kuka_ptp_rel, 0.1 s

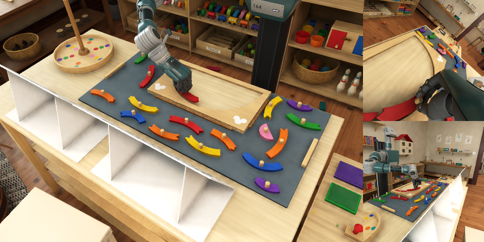R joints 77 50 -82 91 115 -69 -63, 515 -116 58, -3 1 -100, -13 99 1, 3, tips 12 37 125, 24 57 126, 6 53 124, -10 41 63, -22 39 56. Torso joints 581. Base. Camera 1186 395 780, -54 -42 -73, -57 82 -6

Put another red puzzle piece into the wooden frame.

PTP_REL {A1 -0.42, A2 -0.01, A3 -0.05, A4 -0.09, A5 -0.17, A6 0.28, A7 -0.27}
GRIP(0.0)
